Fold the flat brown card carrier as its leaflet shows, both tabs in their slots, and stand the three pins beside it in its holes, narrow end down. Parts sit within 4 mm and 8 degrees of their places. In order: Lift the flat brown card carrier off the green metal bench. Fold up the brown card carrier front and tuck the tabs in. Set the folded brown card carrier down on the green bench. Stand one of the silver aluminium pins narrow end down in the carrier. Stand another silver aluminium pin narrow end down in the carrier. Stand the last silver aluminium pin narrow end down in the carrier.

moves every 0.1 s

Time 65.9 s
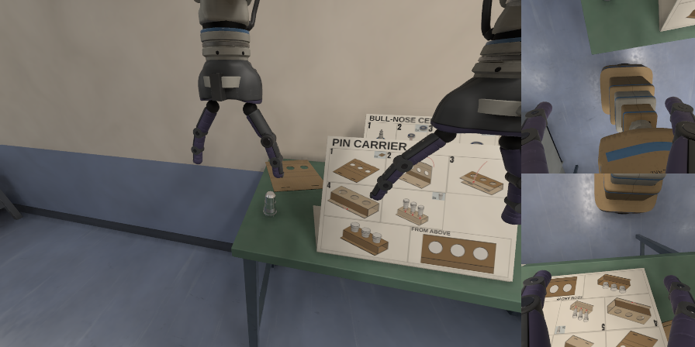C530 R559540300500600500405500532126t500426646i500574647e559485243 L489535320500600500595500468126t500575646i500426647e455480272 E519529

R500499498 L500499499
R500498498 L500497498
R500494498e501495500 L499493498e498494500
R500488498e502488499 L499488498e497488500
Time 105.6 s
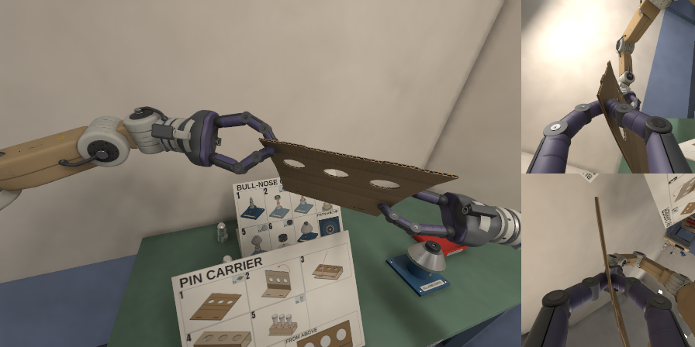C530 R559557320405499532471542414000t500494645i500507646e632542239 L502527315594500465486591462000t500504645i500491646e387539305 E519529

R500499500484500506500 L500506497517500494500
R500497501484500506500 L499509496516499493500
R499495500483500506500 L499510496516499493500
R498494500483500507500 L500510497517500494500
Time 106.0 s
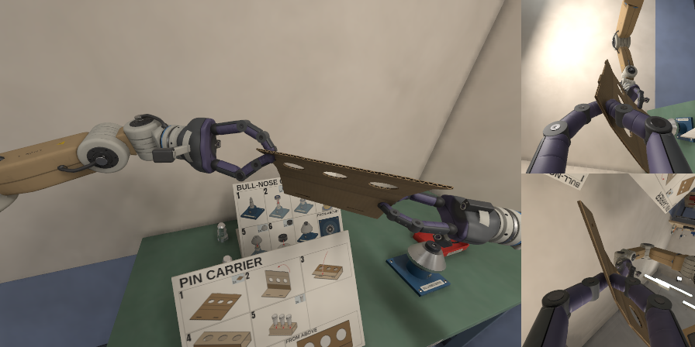C530 R559557321405499533468518407000t500494645i500507646e632543238 L502530315594499466495599485000t500504645i500491646e386540304 E519529

R498494499484500507500 L501511497517500494500
R497493498484500507500 L502513498517500494500
R495493498484499506500 L503513499517500494500e504498503
R494491497484499506500 L504513500517500495500e503499503
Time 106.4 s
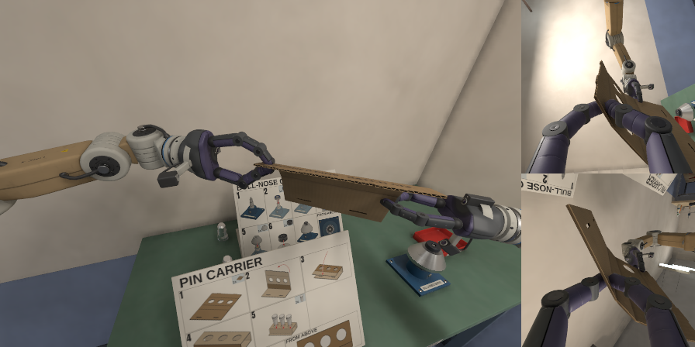C530 R560556321406498534466496406000t500493645i500507645e633544237 L501534314594499465503600506000t500504645i500490646e386541304 E519529

R493492496484499506500 L504513500516500495500t500477487e503501503
R493493496490499505500 L504509499510500497500
hold
hold
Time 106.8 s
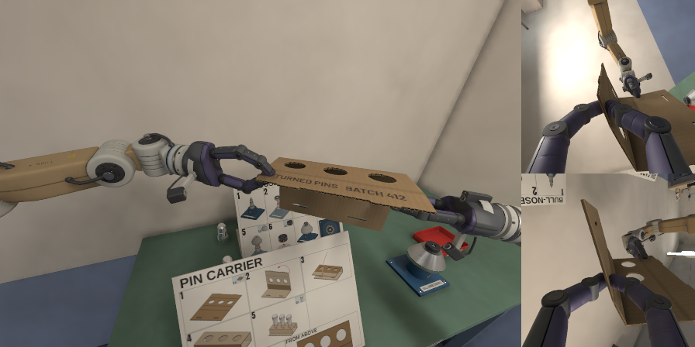C530 R559555321406498534468477408000t500494645i500507645e633545237 L502539315594500465509597524000t500504645i500491646e386542304 E519529

hold
hold
hold
R497497498499500500500 L501500499501500500500
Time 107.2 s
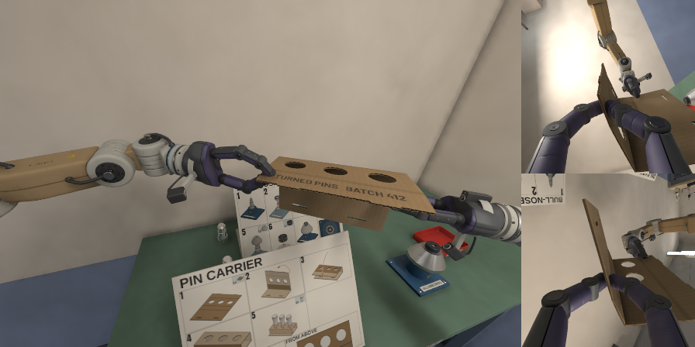C530 R559555321406497534468477408000t500494645i500507645e633545237 L502539315594500465509597524000t500504645i500491646e386542304 E519529

R497497499495500502500 L501501498505499498500
R498496499490500504500 L501502498510499496500
R498496499487500506500 L501503497514500495500
R498496499486500506500 L500503497515500495500
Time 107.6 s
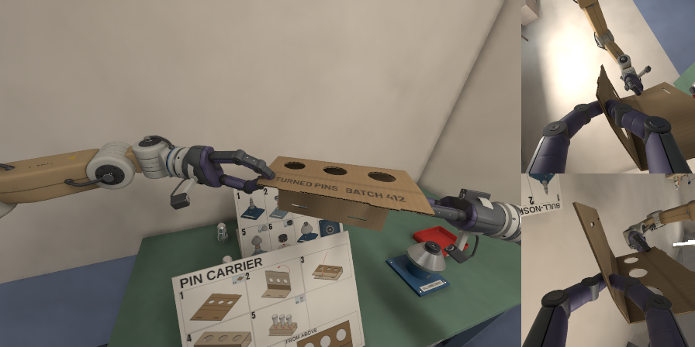C530 R559554321406497534469461413000t500493645i500507645e633545237 L502540315594500465515591538000t500504645i500491646e386542304 E519529

R499497499485500506500 L500503497515500494500
R499496499486500506500 L500502498514499494500
R500497500486500506500 L500502498514499494500
R500497500485500506500 L499502497515500494500
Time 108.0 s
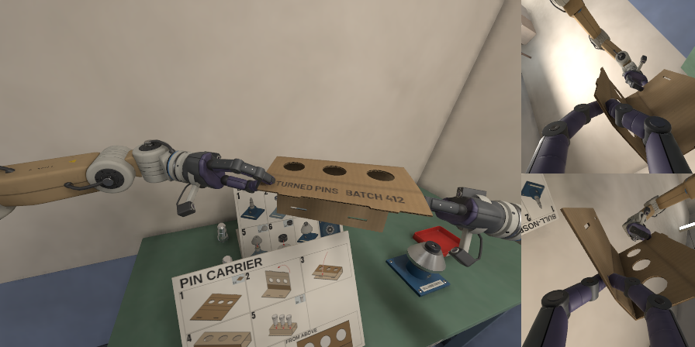C530 R559553322406497535473442423000t500493645i500507646e634546236 L502541314594499466521580556000t500504646i500491646e386543304 E519529

R500500498485501506500 L499502498515500494500
R500503496484501506500 L499501500516500494500
R501504496483501507500 L499500501517500494500
R501504496484501507500e500501499 L499499502516500494500
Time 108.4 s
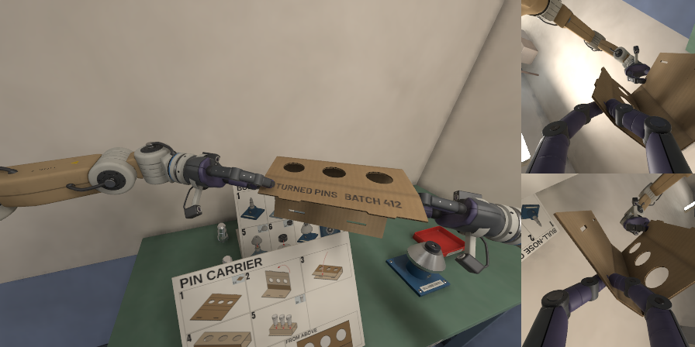C530 R558554321407497536479425438000t500493646i500508646e634548235 L502542315594499466527564572000t500505646i500490646e386543304 E519529

R502505496484501507500e501502498 L499499502516500493500t500476484i500536476
R502504496485501506500 L499499501516500493500
R502503497489501504500 L499499500511500496500
L498498499505500498500
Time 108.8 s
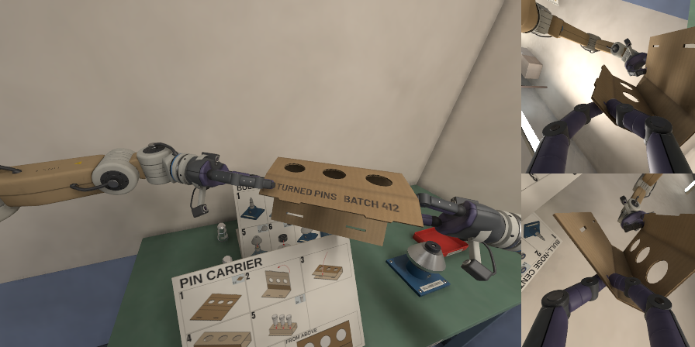C530 R558556320407497537483415451000t500493646i500508646e635548234 L502543316594498466530550581000t500505646i500491646e386543305 E519529

hold
hold
hold
R503501499495500502500 L498499500506500498500
R503502498490500503500 L498500500510500496500
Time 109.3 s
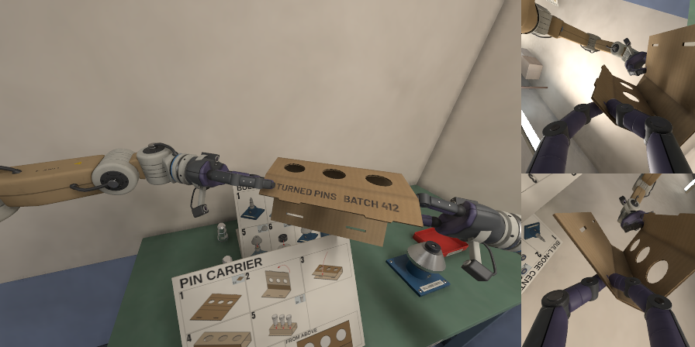C530 R558556320407497537485413453000t500493646i500508646e635548234 L502543316594498466531547583000t500505646i500491646e386543305 E519529

R503502498488501504500 L498501500512500495500e502496501
R503502497487501504500 L498501500513500495500
R503501497486501505500 L498502500514500495500
R503500498484501505500 L498504500516501495500
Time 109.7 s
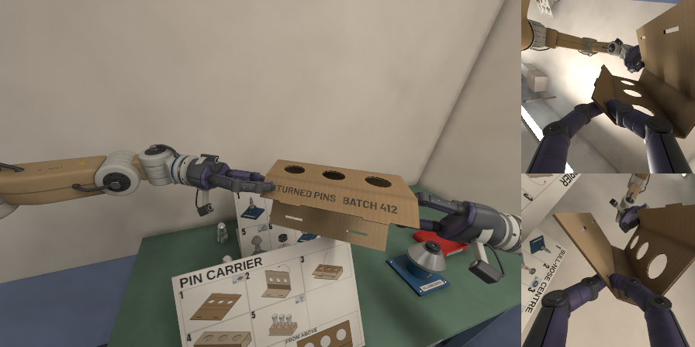C530 R558557319407498537490406469000t500493646i500508646e635549233 L503544317594498466533531589000t500506646i500491646e387542305 E519529

R502500498483501506500 L498505500517501494500
R502500498483501506500 L498505501517500494500
R502500497483501506500 L498505501517500494500
R502500497483501505500 L498505500517500494500
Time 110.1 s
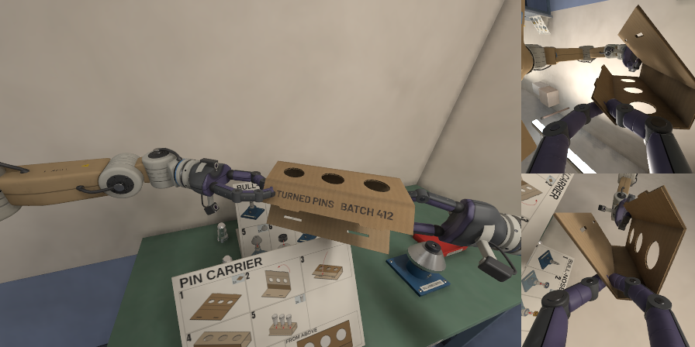C530 R557557318408499538497400491000t500493646i500508646e635549232 L503547317594499465535508594000t500505646i500491646e387542306 E519529

R502500498483501506500 L499505500517500494500
R502499498483500506500 L499505500517500494500
R502499497484500506500 L499505500517500494500
R501500497485501505500e500498500 L498505500516500494500
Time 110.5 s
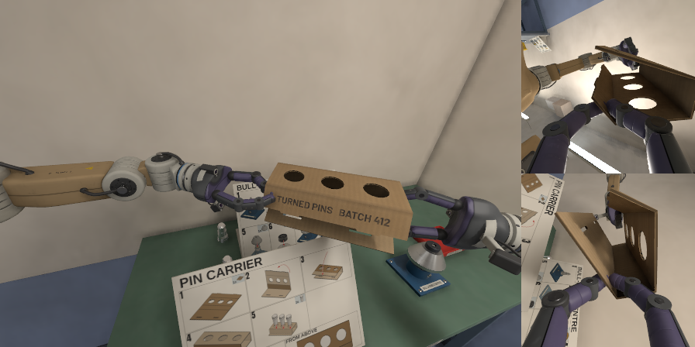C530 R557557318408501538504401511000t500493646i500507646e635550232 L503550318594500465534486593000t500505646i500491646e388543306 E519529

R501500498489501503500 L498503500511500496500
hold
hold
hold
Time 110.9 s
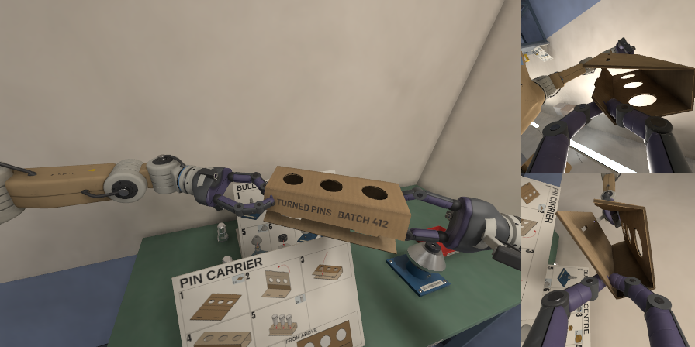C530 R557558318408502538507403523000t500493646i500507646e636549231 L503551318594500465533474591000t500505646i500491646e388543306 E519529

R502499498497500501500 L499499499504500499500
R502499497494500503500 L499499500507500498500
R502499497491500503500 L499500501509500497500
R502499498490501503500 L499502500510501496500
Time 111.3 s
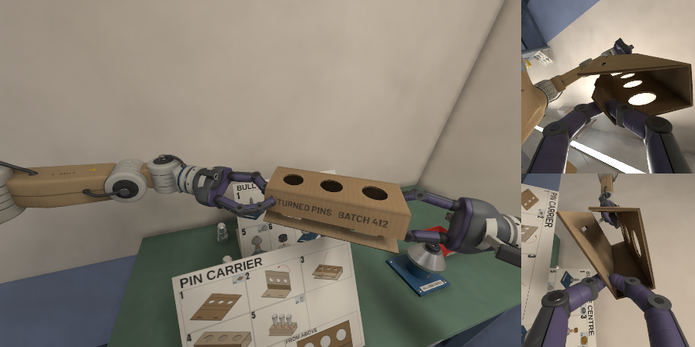C530 R557558317407502538510405529000t500493646i500507646e636549231 L503552318594500466533467589000t500505646i500491646e388543307 E519529

R501499498490501504500 L499503500510500496500
R501499498490501504500 L498502500509500497500
L498501500507500498500
R502498499497500501500
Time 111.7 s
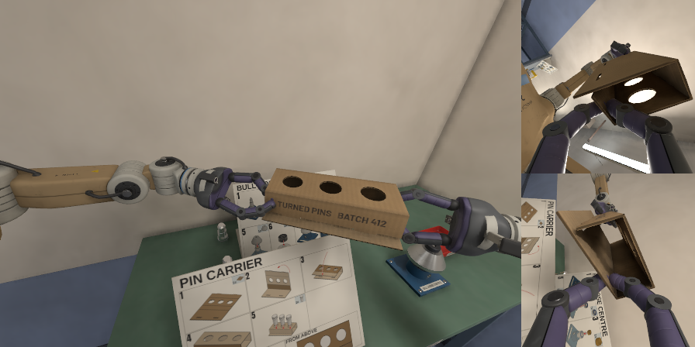C530 R557558317408503538514410540000t500493646i500507646e636550231 L503553319594500465531455584000t500505646i500491646e389543307 E519529

hold
R502499499
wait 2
R503499499 L497499498
R504499500
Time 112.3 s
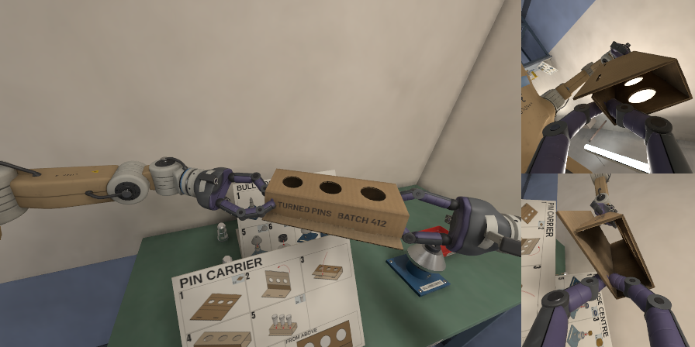C530 R557558317407503538514410541000t500493646i500507646e636550231 L503553319594500465531455584000t500505646i500491646e389543307 E519529

L496499498
R505499500500501500500
R505498501 L495499498500500500500
R506498501 L495498498
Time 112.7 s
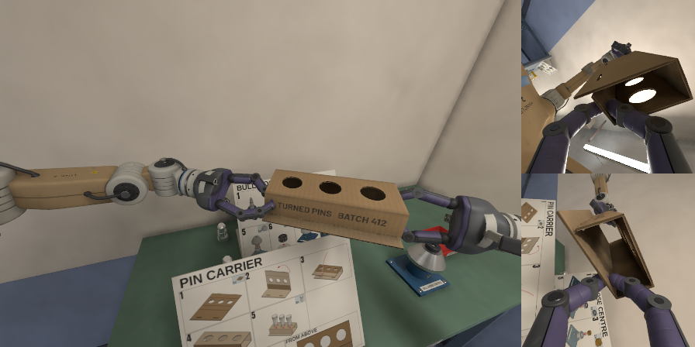C530 R557557317407503538513410541000t500493646i500507646e636549231 L503554318594500466531455584000t500505646i500491646e388543307 E519529

L495498498
hold
hold
R506500500 L495499498
R507500501 L495498497
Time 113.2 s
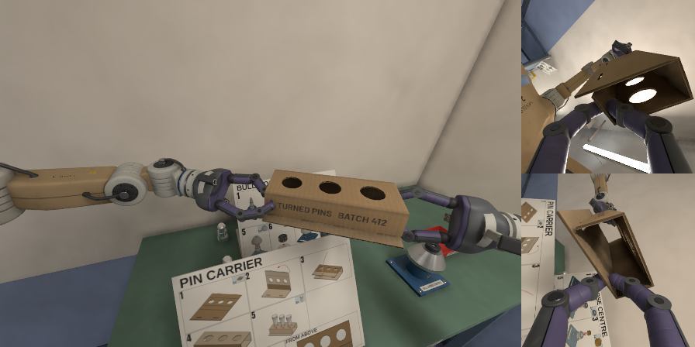C530 R557558318407503538513410540000t500493646i500507646e635549232 L503553318594500466531455584000t500506646i500491646e388543306 E519529

R507500502 L494498497
R507499502 L494498497502501500500
R507499502498501501500 L494498497
R508500502 L494498497
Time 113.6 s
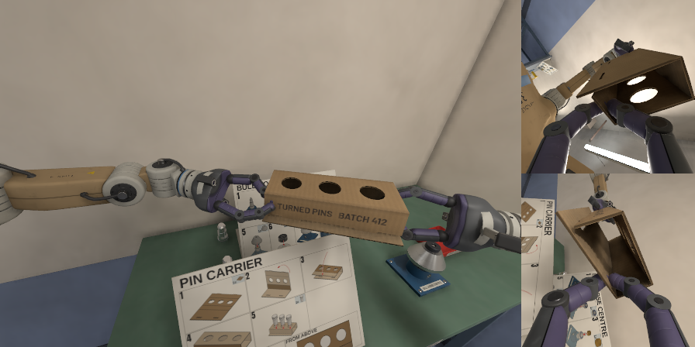C530 R557557318407503537514410541000t500493646i500507646e635550232 L503553317594500466531455584000t500506646i500491646e388543306 E519529

R508500501
hold
Rt500526484i500466476
hold
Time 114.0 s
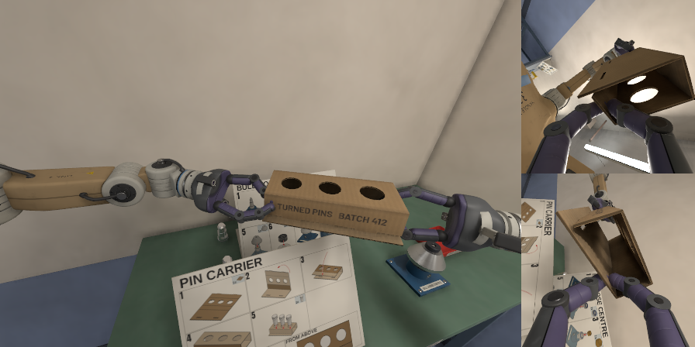C530 R557558319407503537514410541000t500493646i500507646e635550233 L503553317594500466531455584000t500506646i500491646e388543306 E519529

hold
hold
hold
hold
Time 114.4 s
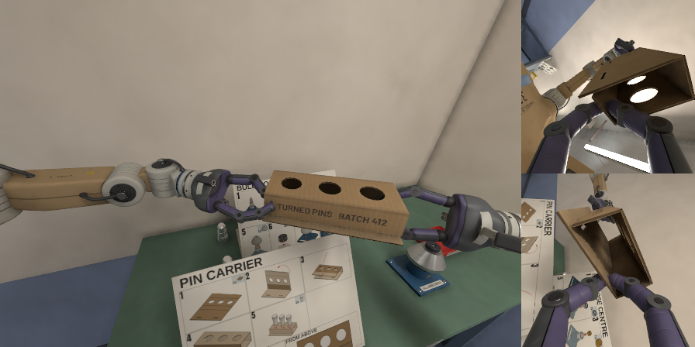C530 R557558319407503537514410541000t500493646i500507646e635550233 L503553317594500466531455584000t500506646i500491646e388543306 E519529

hold
hold
hold
R508497499497501500500 L494501500503500499500
R509494498495501501500 L494503501505500499500
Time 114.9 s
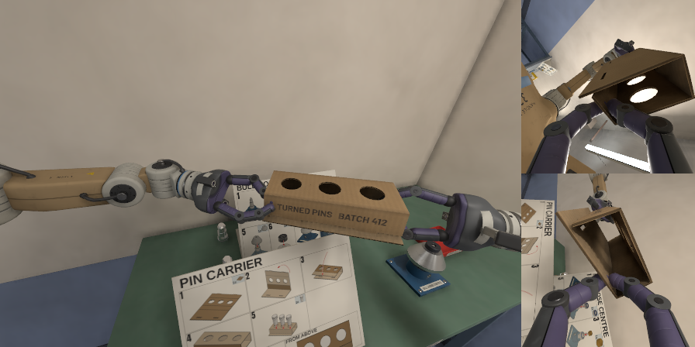C530 R557557319407503537514411543000t500493646i500507646e635550233 L503554317594500466530453583000t500506646i500491646e388544306 E519529

R509496498495501501500 L493502500505501499500
R508500499496501501500 L494499500504501499500
R508502500 L494497500504500500500
R508503500497501501500 L494496500504500500500
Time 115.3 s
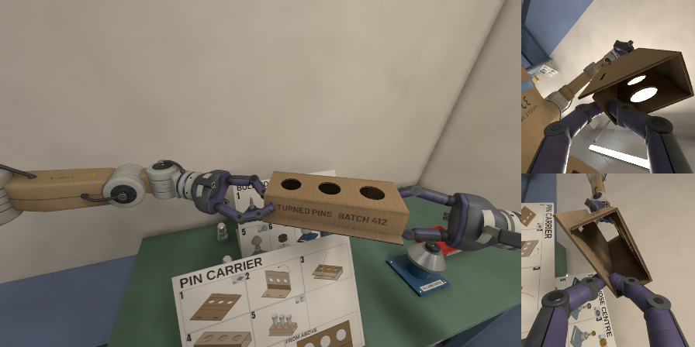C530 R557557318407503537515412545000t500492646i500507647e635550232 L503554317594500466530450581000t500506646i500491646e388544306 E519529

R508503499496501501500 L494495500
R508503499 L494496500504500500500
R508501499496501500500 L494498500505500500500
R508499499495501500500 L494500501505501499500
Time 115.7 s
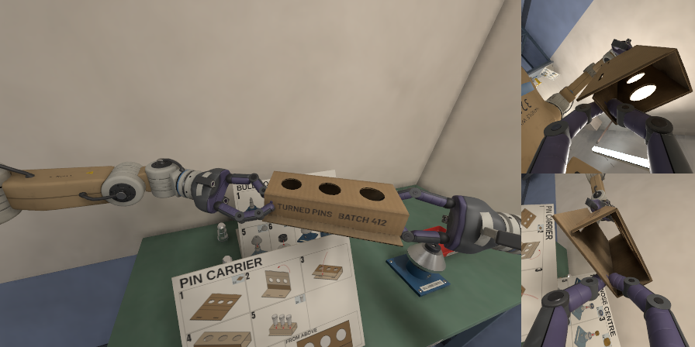C530 R557558318407503538516414548000t500492646i500507647e635550232 L503554317594501466529447580000t500506646i500491646e387543306 E519529

R508499498493501501500 L494500501506501499500
R508501498492501501500 L494500501507500499500
R508502498492500501500 L494499501508500499500t500473483
R507502497492500502500 L494498501509500498500
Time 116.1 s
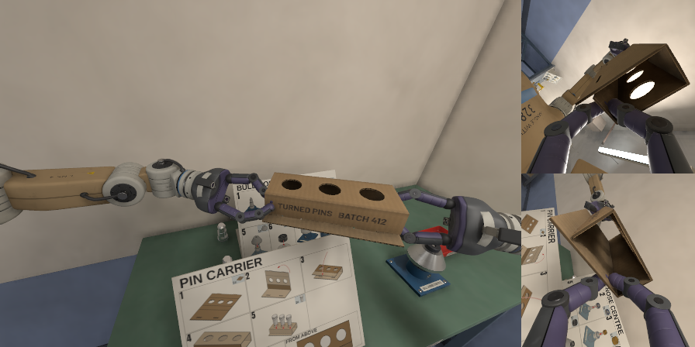C530 R557559318407505537518418555000t500492646i500507647e635550232 L503554318594501466528441576000t500507647i500492646e388543306 E519529

R507502497492501502500 L495498502509501499500
R507502497491501501500 L495498502509501499500
R507502498491500501500 L495498501509500498500e501493501
R506502498491499502500e500496502 L495498501509500498500e500493500
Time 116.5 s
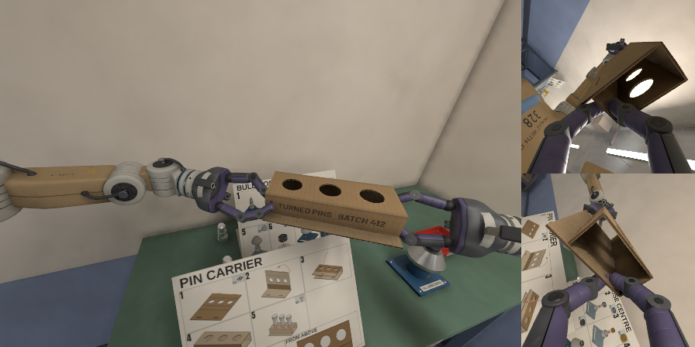C530 R557559317408506538520423560000t500492646i500508647e636550231 L503554318594502466527435571000t500507647i500491647e388542306 E519529

R505501498492499502500 L496498501508500499500e500497500
R503499498i500464474 L498499501506500499500
R502499498494499500500 L499500500506500499500
R500499498 L499500500
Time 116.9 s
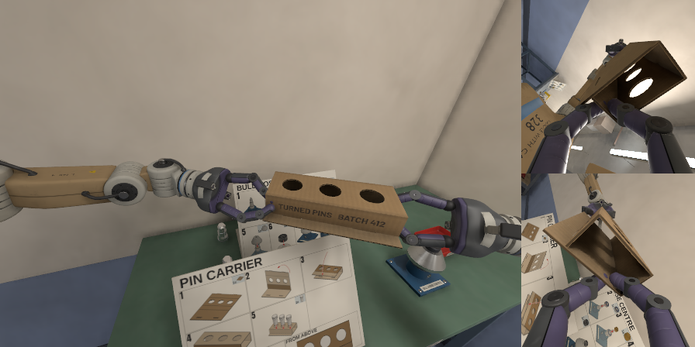C530 R558559318408506539521425563000t500492647i500509648e636549231 L503555318594502467526432569000t500507647i500491647e388542306 E519529

hold
L499499499
hold
hold
R500499497498498500500 L500499499503501500500
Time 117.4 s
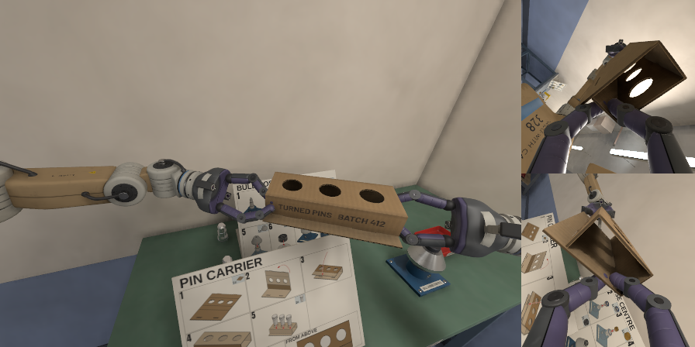C530 R558559318408506539521425563000t500492647i500509648e636549231 L503555318594502467526432569000t500507647i500491647e388542306 E519529

R500499497502497499500 L500499499500500501500
R500500498507496497500 L499499499494499503500
R500500499512496496500 L499499499489499505500
R500499499515495494500 L499499499486499505500
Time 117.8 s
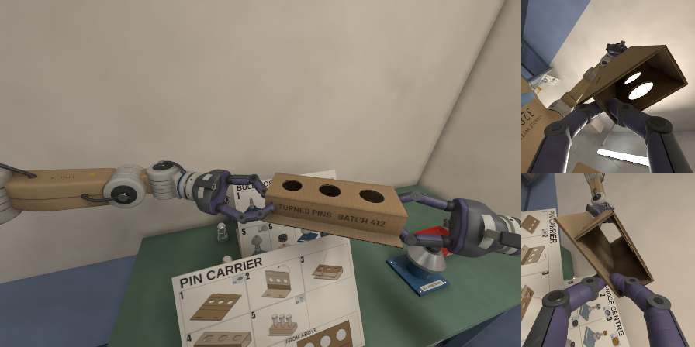C530 R557560317407504536516415551000t500493646i500508647e635550232 L503555319595501468527444578000t500506646i500491646e388543306 E519529

R501499499517495494500 L499498498484499505500
R501498499518496494500t500524485i500464474 L498499498483499506500
R502499499518497494500 L498499499483499506500
R502498499519497494500 L498498499483499505500
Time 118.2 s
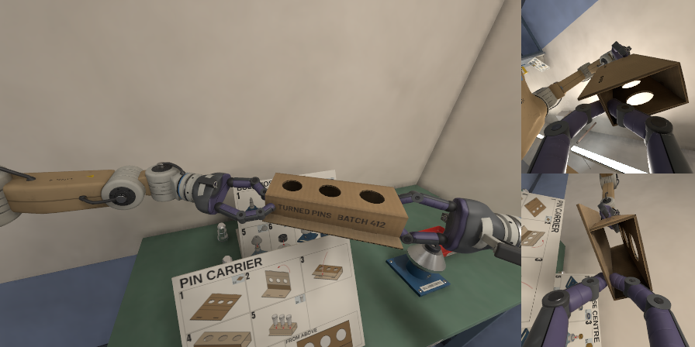C530 R557560317405503532506404528000t500494645i500508646e635550234 L503555318595500470528467590000t500506646i500492646e387544305 E519529

R502499500520496494500 L498498498482498505500
R502498500520496494500 L498499498482498505500
R502498499518497495500 L498499499483498504500e499500500
R502498499514498496500 L498499499487499503500
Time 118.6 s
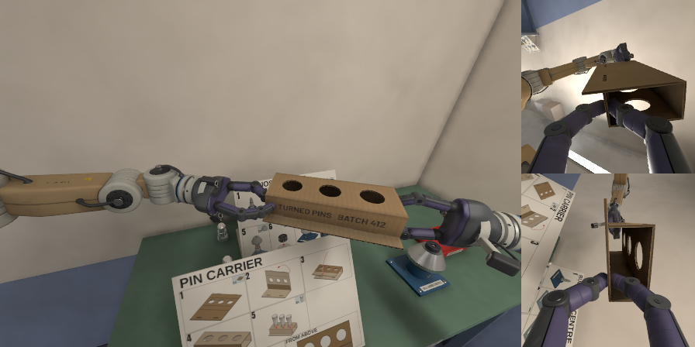C530 R557560317404502528499400503000t500494645i500507646e634549236 L503555318596499473527491596000t500506646i500493645e386545305 E519529

R502498499510499497500 L498498499492499502500
R502498499 L498498499496500501500
R502498499502500500500 L498499499498500501500
L498499499
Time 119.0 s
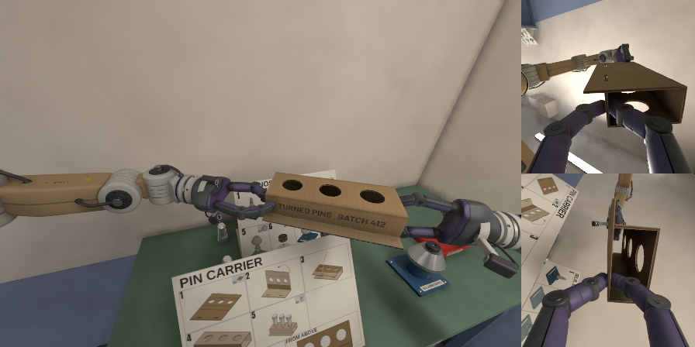C530 R557559317404502527497400497000t500494645i500507646e633549236 L503555318596499473527496596000t500506646i500493645e386545305 E519529

hold
Rt500518491i500472483
Rt500506497i500490495
Rt500499500i500501500
Rt500497500i500503500
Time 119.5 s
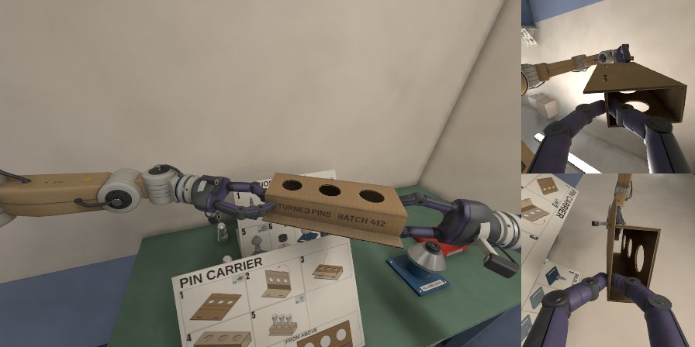C530 R557559317404502527497400497000t500493646i500509647e633549236 L503555318596499473527497596000t500506646i500493645e386545304 E519529

Rt500495500i500504500
Rt500492500i500507500 L499499498
Rt500493500
Ri500504500
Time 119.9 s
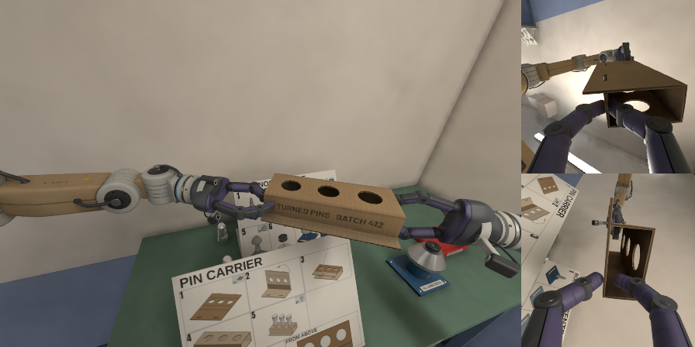C530 R558559317404502527497400496013t500485646i500515647e633549236 L503555318596499473527497596000t500505646i500493645e386545304 E519529

hold
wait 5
R500499498
R504499497
R510499496
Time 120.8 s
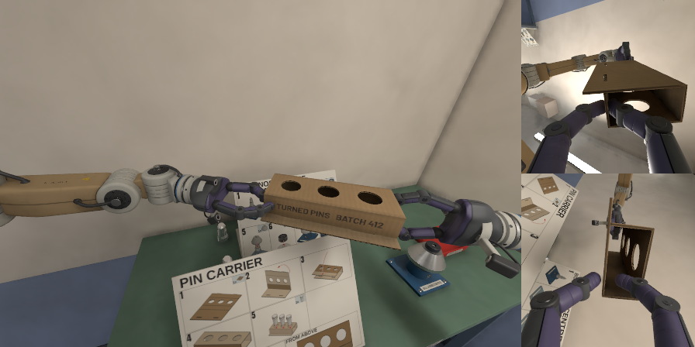C530 R558559317404502527497400496016t500483646i500516647e634549236 L503555318596499473527497596000t500505646i500493645e386545304 E519529

R518498493
R524498491501499499500t500494500i500506500
R521499490504497494500t500482500i500518500 L500498499
R515500491508495488500t500471500i500529500 L500498499501500500500
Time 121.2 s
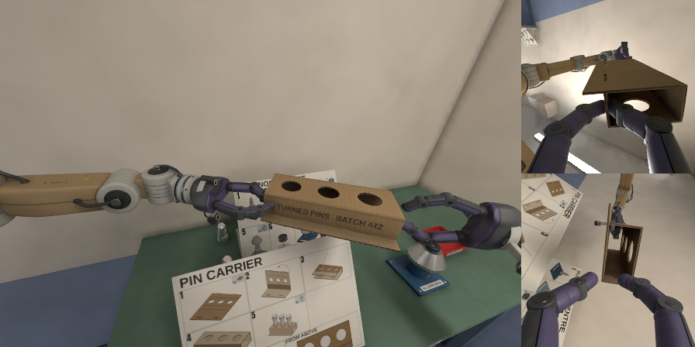C530 R566559315404503526496400495022t500480646i500519647e635548232 L503555318596499473527497596000t500505646i500493645e386545304 E519529

R510500491510494485500t500465500i500536500 L500497500502501501500
R509500491510494484500t500474500i500529500 L500496500503501501500
R506498492510494485500t500484500i500518499 L501495500504501502500
R504496493510494485500t500494500 L501495500505501503500
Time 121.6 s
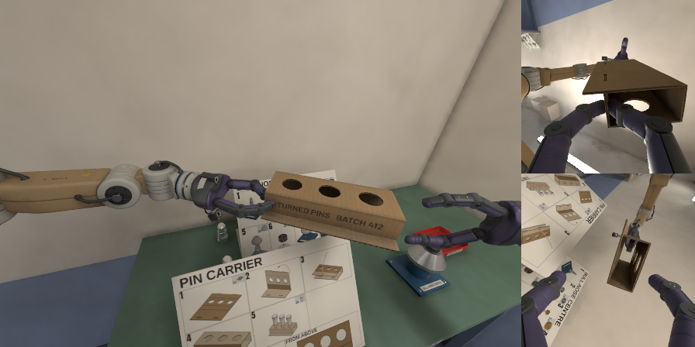C530 R571560311404521520475406478099t500442646i500557647e635538232 L503554319596502472528494596000t500505646i500493645e386543305 E519529

R501493494510494484500 L502494501506501503500
R498490494509494484500 L502494502507501503500
R495487495509494484500e488465505 L502493502508501504500
R492485496510494484500 L502493501507501504500
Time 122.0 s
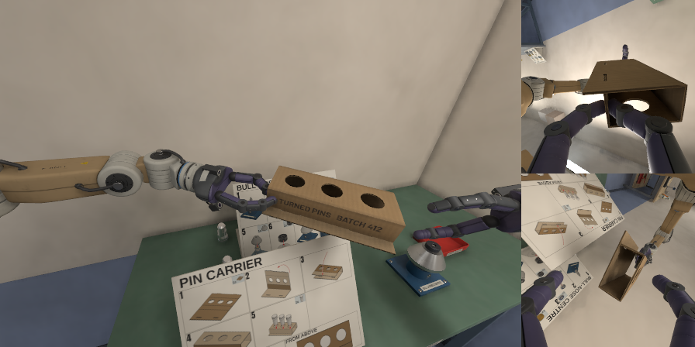C530 R571558309409539516458417463104t500440646i500560647e632525232 L504552320595510471530486594000t500505646i500493645e388540306 E519529

R491484497510494485500 L502493501507501504500
R491484497510494485500 L502493502508501504500i500533478
R491484497509494485500 L502493502508501504500
R490484497509494484500 L502493501507501504500
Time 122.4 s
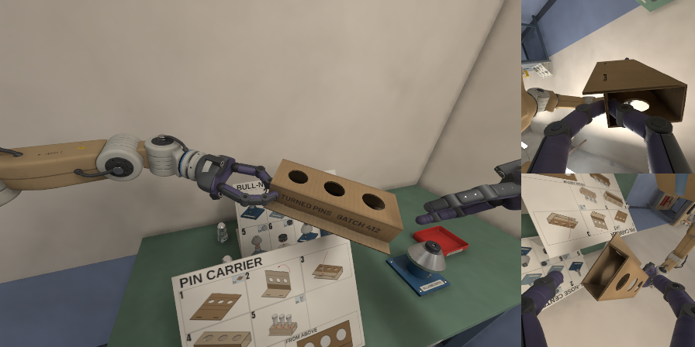C530 R568552308418555515446435447104t500440646i500560647e626512232 L505550321594518471533478592000t500505646i500493645e390535306 E519529

R490484497510494485500 L502493501507501504500
R489484497510494485500e483477501 L503493501507501504500
R489485498510494485500e482479502 L503493501507502504500
R487486499510494484500e479478502 L503493501507502503500
